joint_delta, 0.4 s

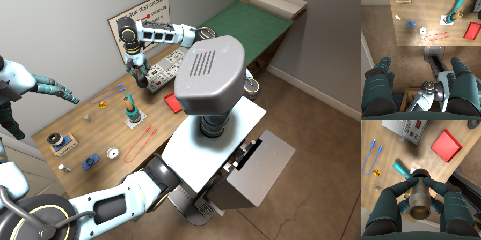R joints 100 20 -80 77 96 -105 -148, 511 -64 303, 0 1 -100, -89 -46 -1, 7, tips 20 -12 129, 19 11 130, -19 11 129, -19 -12 130. L joints 1 146 31 81 -31 115 -68, 343 290 558, 0 0 -100, 0 -100 0, 112, tips 19 66 131, 19 -66 131, -19 -66 131, -19 66 131. Torso joints 723. Base. Camera -34 214 887, 35 -35 -87, -72 -70 -1

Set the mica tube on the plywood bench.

R503710495621518485590493t499509496i500482491m500484492r500519491 L499501501497500502499500 T499 B500500500
